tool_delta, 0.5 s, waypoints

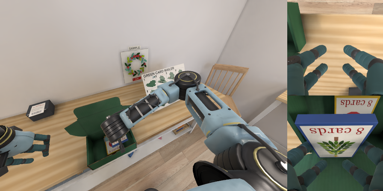R -140 465 268, -23 86 46, -89 1 -46, 73, tips 18 -43 131, 19 46 131, -19 20 128, -19 -22 129. L -394 392 139, -6 99 13, -88 0 -47, 27, tips 19 21 131, 19 -22 131, -19 -21 131, -19 22 131. Base. Camera 1381, 0 64 77, 100 0 0

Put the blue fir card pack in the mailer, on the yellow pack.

R521540551501485503485t500515499i500478498m500500500r500500500 L500500500t500500500i500500500m500500500r500500500 B500500500
